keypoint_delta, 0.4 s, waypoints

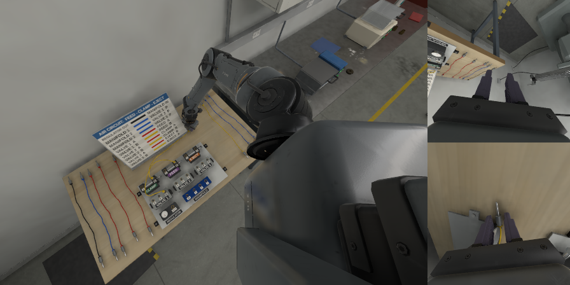R -162 939 502, -15 99 8, 86 17 -48, 26. L -155 749 -327, -68 73 5, -24 -16 -96, 31. Base. Head -87 67. Camera 965, 0 92 39, 100 0 0

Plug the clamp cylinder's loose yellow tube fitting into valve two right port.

R500508500500500501500500501 L500500500 B500500500
